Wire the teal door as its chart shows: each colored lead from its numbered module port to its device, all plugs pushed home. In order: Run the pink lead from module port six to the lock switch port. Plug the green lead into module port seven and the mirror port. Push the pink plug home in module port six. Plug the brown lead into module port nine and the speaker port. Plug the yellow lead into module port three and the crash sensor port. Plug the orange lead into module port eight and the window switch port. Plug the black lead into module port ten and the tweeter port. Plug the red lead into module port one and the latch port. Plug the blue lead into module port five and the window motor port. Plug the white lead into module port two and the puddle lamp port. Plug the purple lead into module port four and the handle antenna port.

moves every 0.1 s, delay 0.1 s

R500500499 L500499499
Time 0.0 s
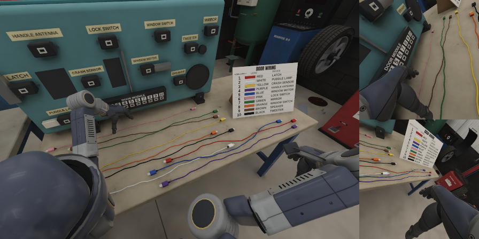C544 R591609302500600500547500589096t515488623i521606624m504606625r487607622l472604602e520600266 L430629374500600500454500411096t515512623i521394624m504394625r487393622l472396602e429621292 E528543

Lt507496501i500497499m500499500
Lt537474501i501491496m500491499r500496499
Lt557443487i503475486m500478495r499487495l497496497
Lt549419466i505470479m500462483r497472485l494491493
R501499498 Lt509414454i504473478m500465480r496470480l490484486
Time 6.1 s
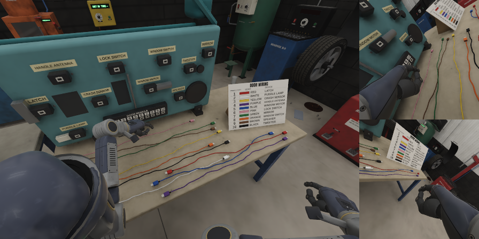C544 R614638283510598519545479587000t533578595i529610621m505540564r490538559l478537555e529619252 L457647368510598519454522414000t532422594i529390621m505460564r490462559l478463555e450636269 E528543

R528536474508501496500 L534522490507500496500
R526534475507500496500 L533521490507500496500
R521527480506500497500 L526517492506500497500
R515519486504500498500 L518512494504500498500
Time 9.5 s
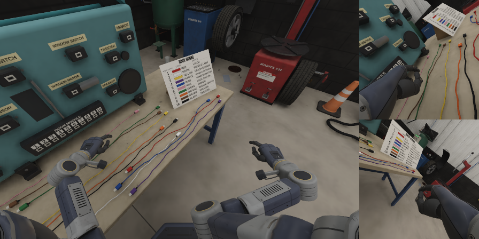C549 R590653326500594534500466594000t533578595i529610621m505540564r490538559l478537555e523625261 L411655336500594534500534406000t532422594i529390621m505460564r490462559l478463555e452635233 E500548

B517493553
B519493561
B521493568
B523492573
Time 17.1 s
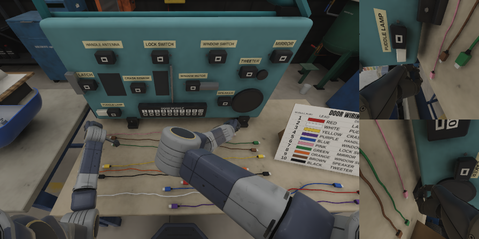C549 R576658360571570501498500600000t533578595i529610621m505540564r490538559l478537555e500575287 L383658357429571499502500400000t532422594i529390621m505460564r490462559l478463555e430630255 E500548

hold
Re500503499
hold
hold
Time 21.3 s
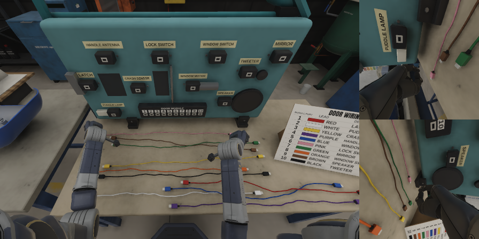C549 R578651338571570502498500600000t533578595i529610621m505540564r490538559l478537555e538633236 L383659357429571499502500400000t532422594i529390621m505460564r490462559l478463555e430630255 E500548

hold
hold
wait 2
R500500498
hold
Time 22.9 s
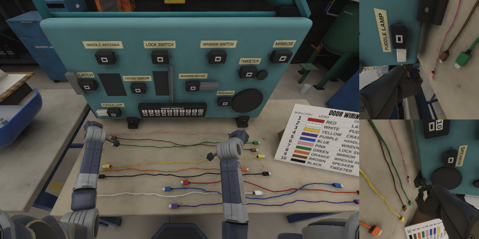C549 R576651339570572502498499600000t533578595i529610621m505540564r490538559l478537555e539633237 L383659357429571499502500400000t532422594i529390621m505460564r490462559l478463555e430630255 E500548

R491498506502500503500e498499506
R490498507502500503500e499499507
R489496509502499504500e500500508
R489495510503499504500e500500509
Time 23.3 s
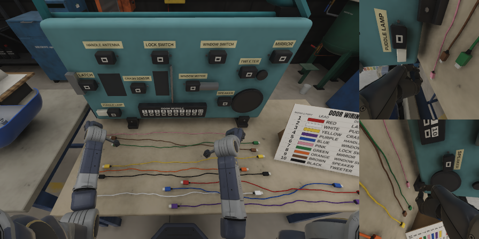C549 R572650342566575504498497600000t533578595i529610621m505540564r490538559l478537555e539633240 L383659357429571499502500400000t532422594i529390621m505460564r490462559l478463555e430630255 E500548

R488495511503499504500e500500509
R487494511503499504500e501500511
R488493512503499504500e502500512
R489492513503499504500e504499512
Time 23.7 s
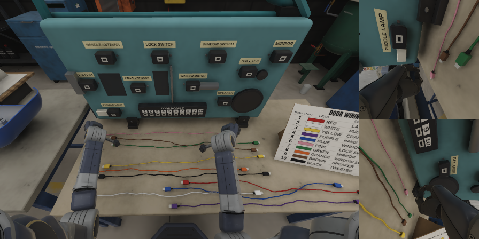C549 R566648348562578508497492600000t533578595i529610621m505540564r490538559l478537555e539633244 L383658357429571499502500400000t532422594i529390621m505460564r490462559l478463555e430630255 E500548

R489492513503499503500e505499513
R490492513503499503500e506499513
R492491513503499502500e508499513
R493491512503499502500e510499513
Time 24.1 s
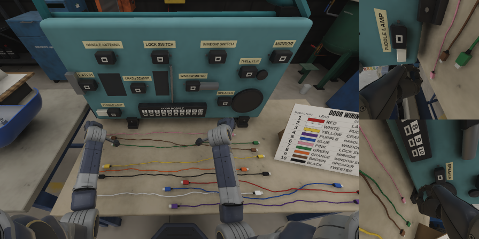C549 R561644354558580512496488599000t533578595i529610621m505540564r490538559l478537555e542633250 L383659357429571499502500400000t532422594i529390621m505460564r490462559l478463555e430630255 E500548

R495492512503499501500e511499513
R497492511502499501500e512499513
R498494510502499500500e513499513
R500496508e515499511
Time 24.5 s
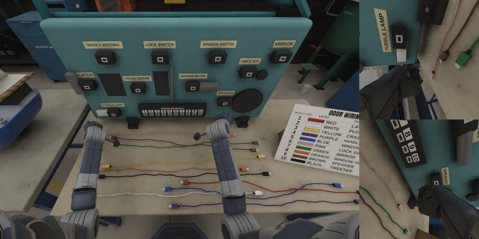C549 R559641359557580515495485599000t533578595i529610621m505540564r490538559l478537555e547632255 L383659357429571499502500400000t532422594i529390621m505460564r490462559l478463555e430630255 E500548

R502497507501499499500e516498511
R505499505500500498500e517498510
R506502503499500498500e518498508
R508504502499500498500e519498507
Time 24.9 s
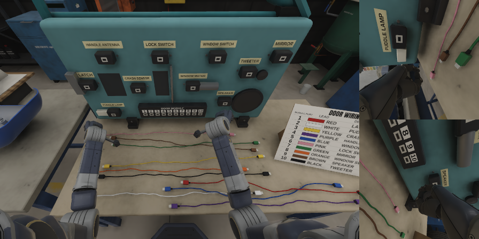C549 R561641362559579515494485599000t533578595i529610621m505540564r490538559l478537555e555632259 L383658357429571499502500400000t532422594i529390621m505460564r490462559l478463555e430630255 E500548

R510505501499501497500e519497505
R511507499498501497500e519497504
R511509497497501497500e518497502
R512511495497501496500e518498501
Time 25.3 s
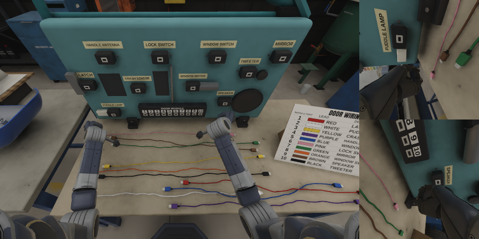C549 R566645362563577512495489599000t533578595i529610621m505540564r490538559l478537555e563631261 L383659357429571499502500400000t532422594i529390621m505460564r490462559l478463555e430630255 E500548

R513511494497501496500e517498500
R514512493497501497500e516498499
R513512492497501497500e515497499
R512512492497501497500e513497499
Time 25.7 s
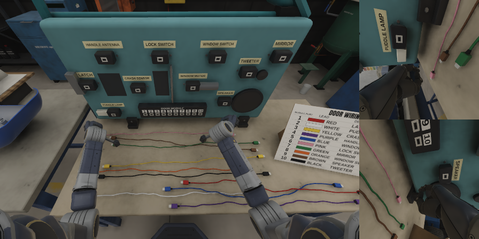C549 R571650359568573508496493600000t533578595i529610621m505540564r490538559l478537555e570630260 L383658357429571499502500400000t532422594i529390621m505460564r490462559l478463555e430630255 E500548

R512511492497502498500e512497499
R511509492497502498500e510498499
R509508493497501498500e509498499
R507507494498501499500e507498499
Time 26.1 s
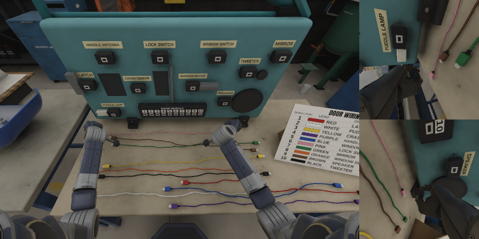C549 R576654356570571503498498600000t533578595i529610621m505540564r490538559l478537555e574629259 L383659357429571499502500400000t532422594i529390621m505460564r490462559l478463555e430630255 E500548

R506506494498501499500e506498499
R504504495e504499500
hold
R501500499
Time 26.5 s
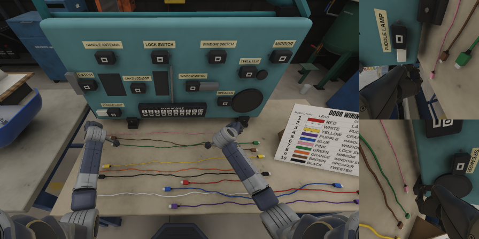C549 R578656355571571501499500600000t533578595i529610621m505540564r490538559l478537555e576629258 L383658357429571499502500400000t532422594i529390621m505460564r490462559l478463555e430630255 E500548

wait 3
Lt500502503i499501500
Lt499517517i495502501m500499502r500500501
Lt493550531i491503502m501499505r500499503l500499501
Lt488576526i492503503m501499507l500499503
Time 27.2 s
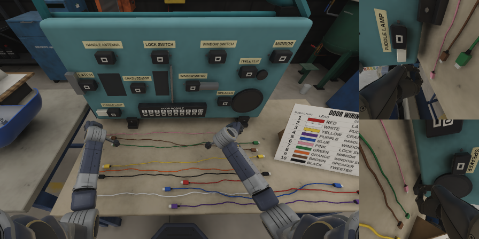C549 R578656355571571501499500600000t533578595i529610621m505540564r490538559l478537555e576629258 L383658357429571499502500400000t532432606i526391622m505459565r490462559l478463555e430630255 E500548

Lt486569511i492503502m501497508r500498505l501500502
Lt489542498m500498505l501500502
Lt494519495i497502500m500498503r500499503
Lt497507498
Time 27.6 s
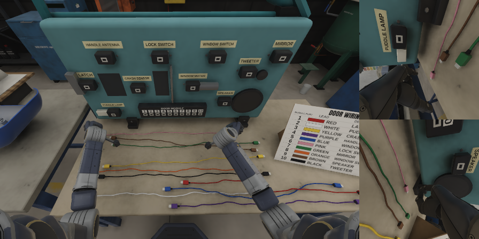C549 R578656355571571501499500600000t533578595i529610621m505540564r490538559l478537555e576629258 L383658357429571499502500400066t517508625i516395624m506457573r490461564l479462558e430630255 E500548

Li499498499r500499502l500499501
hold
Rt500494508i498499501 Ll500499501
Rt496472524i493498501m500501503r500500501
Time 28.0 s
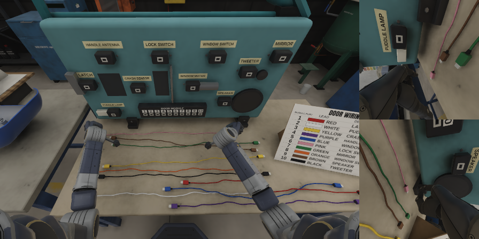C549 R578656355571571501499500600000t533577596i528610622m505540564r490538559l478537555e576629258 L383658357429571499502500400070t515512623i515398625m506456574r490459566l478461559e430630255 E500548

Rt491444531i491497502m501501505r500501503l500501501
Rt485424520i492496502m501502508r500500503l501501503
Rt487443506i493497501m501502507r500502505
Rt490464496m500502505r500501504
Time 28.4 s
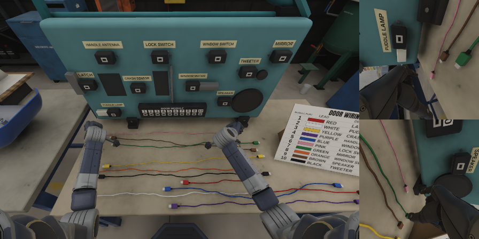C549 R578656355571571501499500600056t520503627i518606624m506542572r490539562l479538557e576629258 L383658357429571499502500400070t515512623i515397625m506456574r490459566l478461559e430630255 E500548

Rr500501503l500500501
Rl500500501
Rt500497499r500501501
Rt501500500i500497501l500501501 Lt500499500i500501500
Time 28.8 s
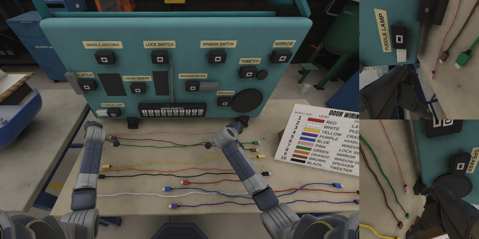C549 R578656355571571501499500600071t515488623i515606624m506543574r490540565l479538558e576629258 L383658357429571499502500400070t515512623i515397625m506456574r490459566l478461559e430630255 E500548

R500498500t500509501i500486502l500501501 L500498500t500491502i500509501
R500497501t500516501i500483501 L501496500t500486501i500511500
R500495502t500514500i500487500 L501494500t500486501
R499493502t500511500i500489500 L501493501t500489500i500503498
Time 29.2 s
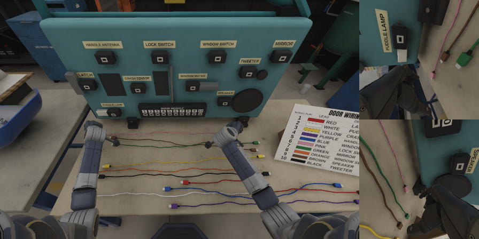C549 R578655355571571501499500600048t516503624i515588625m506543574r490540566l478539559e576628259 L383657357429571499502500400050t515499625i515411626m506456574r490459566l478461559e430630255 E500548

R498492502t500514500i500487500 L501492500t500489500i500508499
R499493502t500514500i500488500 L501492499t500489500i500512500
R499494502t500512500i500488500 L501493498t500490500i500512500
R498494501t500509500i500493500 L501493498t500491500i500512500
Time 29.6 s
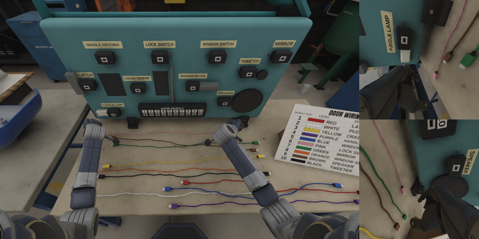C549 R577652357571571501499500600026t515518624i515574625m506543574r490540566l478539559e577627261 L383654357429571499501500400032t515486625i515422625m506456574r490459566l478461559e429630256 E500548

R497495500t500508500i500495500 L502494497t500491500i500511500
R498497500t500500499i500496499 L502496497t500491500i500505500
R498499501t500510498i501485497m500500498r500500498l501500499 L501497498t500497500i500504500
R498500501t500502500i500498500m500501500r499500500l501500500 L501497498t500496500
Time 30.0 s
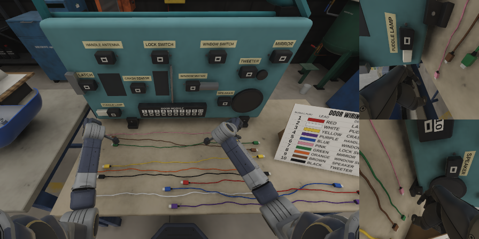C549 R576651357571571501499500600014t515525624i516565624m506543574r490540565l479539559e577627263 L384653356429571499502500400017t515476625i515431626m506456574r490459566l478461559e429630256 E500548

R498501502t501512498i501492498m500500498r500500499l500500499 L501499499t500495499i500507499r500500499
R498502503t500498501i499506501m500500501r500500501l500500501 L501501500t500499500i500501500
R498503504i499505501 L501502501t500499500
R499505505 L501503503t500501500
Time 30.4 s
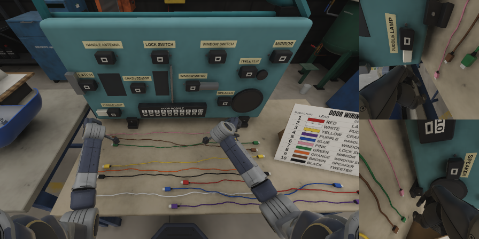C549 R575652359571571501499500600011t515528624i516565625m506544574r490540566l479539559e576626264 L384653357429571499502500400013t515474625i516434625m506456574r490459566l478461559e429630256 E500548

R499506507 L501504505500499500500
R500507509 L500506507
R501509512 L499509509
R501511514 L498510511
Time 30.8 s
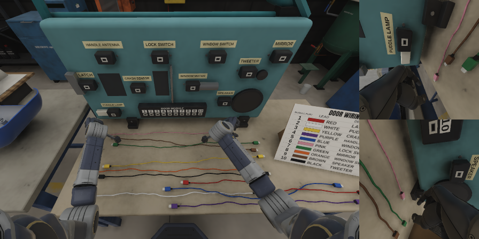C549 R575656363571570501499500600014t515526624i515567625m506544574r490540566l479539560e576625268 L384656360429571498503500400014t515474624i516433625m506456574r490459566l478461559e428629259 E500548

R502512516500499500500 L498511515
R502514518 L497513517
R502512517 L497511516
R502509512 L498508512
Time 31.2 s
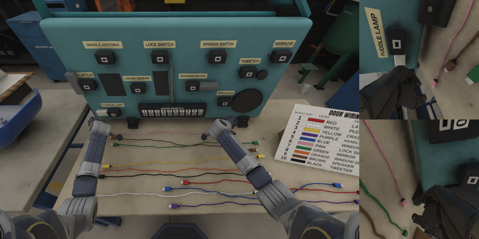C549 R575662371571570501498500600014t515526624i515567625m506544574r490540566l479539560e575622274 L383662367429571498503500400014t515474624i516433625m506456574r490459566l478461559e426626265 E500548

R502505506 L499504507
R501501502 L500501501
hold
hold
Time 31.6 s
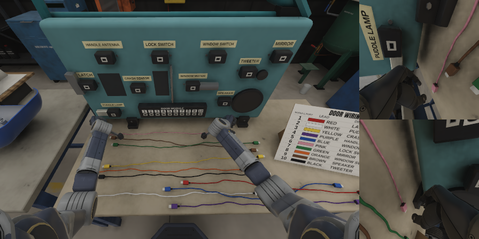C549 R576663373571570501498500600014t515526624i515567625m506544574r490540566l479539560e575621276 L383663369429571498503500400014t515474624i516433625m506456574r490459566l478461559e426625266 E500548

R500500499500501500500 L500500499500499500500
R500506500500505500500 L501507500500494500500
R501512501500508500500 L502513501500489500500
R501517502500509500500 L502518502500489501500
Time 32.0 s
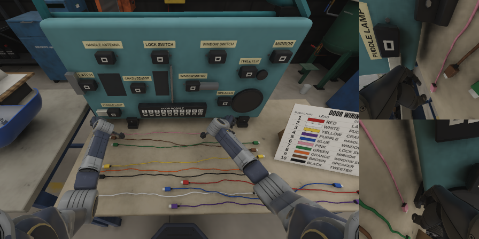C549 R576666373571570497504500600014t515526624i515567625m506544574r490540566l479539560e573620278 L383666369430571492511500401014t515474624i516433625m506456574r490459566l478461559e427624270 E500548

R501518502500507500500 L502519501500491501500
R500516500 L501516499500495500500
R500512499501501501500 L500511498
R500509498 L500508498
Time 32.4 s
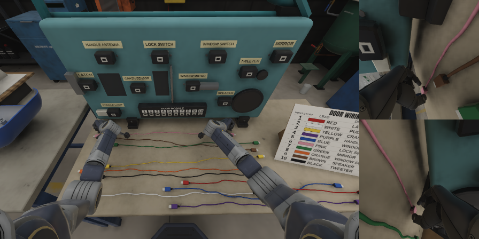C549 R576673373570571492511500599014t515526624i515567625m506544574r490540566l479539560e570618281 L383673369431571486520500402014t515474624i516433625m506456574r490459566l478461559e428622273 E500548

R500506498 L501506499
R500503499 L501503500
hold
Li500499500
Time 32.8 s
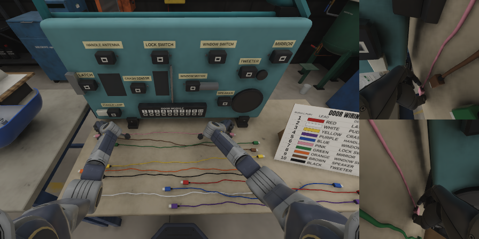C549 R576674374570571492511500599014t514526624i515567625m506544574r490540566l479539560e569618282 L383675370430570486519500402014t514475624i515434625m506456574r490459566l478461559e428621275 E500548

Lt501499500
Li500498500
R501500499 L501500498
R501499499t501504500i500497500 L501499498t501495500i500503500
R501498499t501505500i500496500 L500499499t501495500
Rt501505500i500496500 L500498499t500495500i500504500
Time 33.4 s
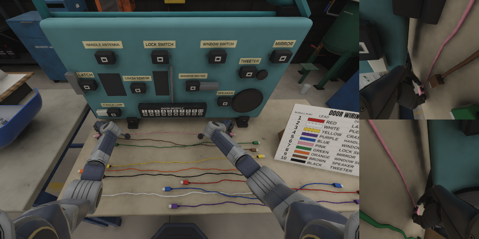C549 R576674374570571492511500599010t515529624i515565625m506544574r490540566l479539560e569618282 L383675369430570486519500402010t514471624i515435625m506456574r490459566l478461559e428622274 E500548

Rt500504500i500496500 Lt500495500i500505500
Rt500504500i500496500 Lt500496500
Rt500504500i501495500 Lt500496500i500505500
Rt500503499i500497499 Lt501496499i501504499
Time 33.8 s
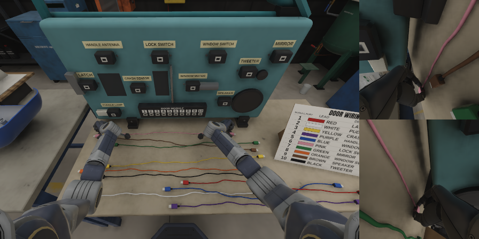C549 R576674374570571492511500599006t515532625i515562626m506544574r490540566l479539560e569619281 L383674369431571486519500402005t515468625i515438626m506456574r490459566l478461559e428622274 E500548

Rt501509497i502491497m500500498r500500498l500500498 Lt501490497i502510497m500500498r500500498l501500499
Rt502515494i503485494m500500497r500500497l501500497 Lt502484494i503515494m500500497r500500497l501500497
Rt502516494i503484494m500500497r500500497 Lt502483494i503516494m500500497r500500497
Rt501516494m500500497r500500497l501501497 Lt502483494i503517494m500500497r500500497l501500497
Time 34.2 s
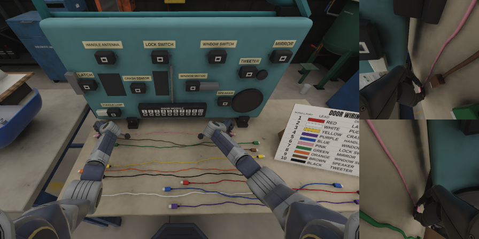C549 R576674374570571492511500599004t515533624i517560625m506544571r490540563l479539557e569619281 L383674369430571486519500402003t515466624i516439625m506456571r490459563l479461557e428622274 E500548

Rm500500497r500500497 Li502517494m500500497r500500497
R500499499t502516495m500500497r500500497l500500498 Lm500500497r500500497l500499498
Rm500500497r500500497l500500498 Lm500500497r500500497l500500498
hold
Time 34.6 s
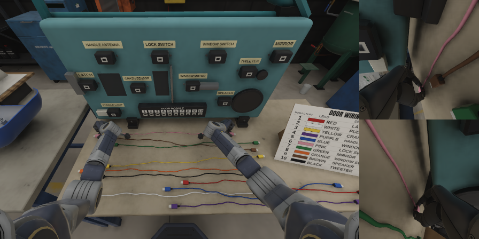C549 R576674374570571492511500599004t515534624i517560625m507544568r490540560l479540554e569619281 L383674369430571486519500402003t515466624i516440625m507456568r490460559l479460554e428622274 E500548

Rm500500497r500501497l500501498 Lm500500497r500499497l500499498
hold
Rm500500497l500501498 Lm500500497
Rm500501498r499501499 Lm500499498r499499499l500499499
R500496499 L501496499
R499491498 L502491498
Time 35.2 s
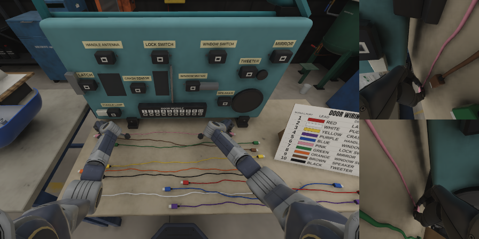C549 R576674373570571492511500599004t515534624i517560625m507545563r490541557l478541551e569619281 L383674369430571486519500402003t515466624i516439625m507455563r490458557l478459551e428622274 E500548

R497483494500498500500t503516495r500502499l500501500e507501496 L504482494500501500500
R494475487500495500500e512505488 L507471487500504500500
R490471480500491500500 L512463481500509500500
R486471475500487500500 L518461476500514500500
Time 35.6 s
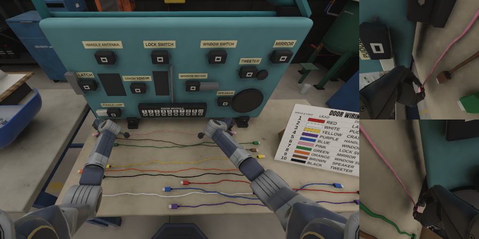C549 R574666370570571496506500600004t516534624i517560625m507545563r490543556l478542551e574622274 L386665366430571489515500401003t515466624i516439625m507455563r490458556l478459551e429626265 E500548

R483473475500485499500 L523461475500516500500
R479476476500483499500 L527461477500517500500
R476479478499483500500 L530461480500518501500
R475482480499484500500 L532461481499517501500
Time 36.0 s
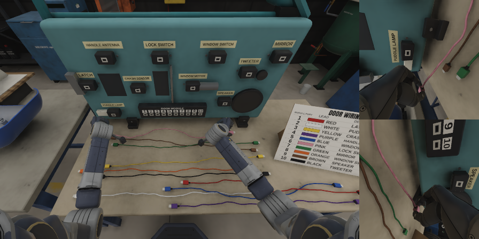C549 R565654361569571513482500598004t516534624i517560625m507545563r490543556l478542551e575628261 L396648357430571507490501400003t515466624i516439625m507455563r490458556l478459551e434632252 E500548

R474484482500485500500 L534461482499516500500
R473485483500485500500 L535462484499516500500e499501495
R472487485500485500500 L536463486499516500500e495500500
R471488487500485500500 L537463488499515500500
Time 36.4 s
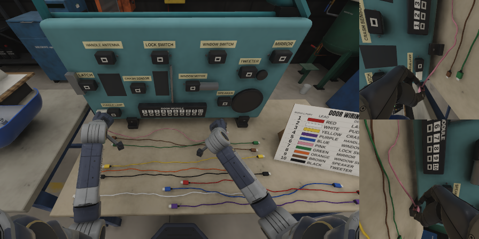C549 R553647354564571529459500591004t516534624i517560625m507545563r490543556l478542551e573631253 L411631351433570524466500406003t515466624i516439625m507455563r490458556l478459551e435633249 E500548

R471489488500486500500e500501494 L538463489500515500500
R471490489500486500500e501500497 L539463490500515499500
R470491490500486500500e501500500 L539463492499515499500
R470492491500486500500 L539464494499515500500
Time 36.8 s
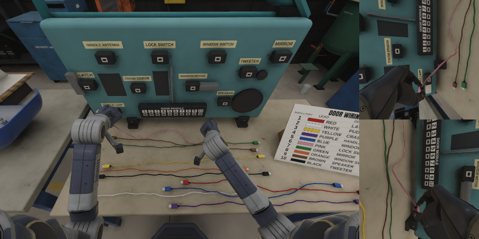C549 R540643350557571542440500580004t516534624i517560625m507545563r490543556l478542551e573631251 L428615347441570539446500416003t515466624i516439625m507455563r490458556l478459551e431630255 E500548

R470494493500485500500 L539464495500515500500
R470494495500485500500 L540464496500515500500
R469495497500485500500 L540464498499516500500
R469496500500485501500 L539464501499516500500
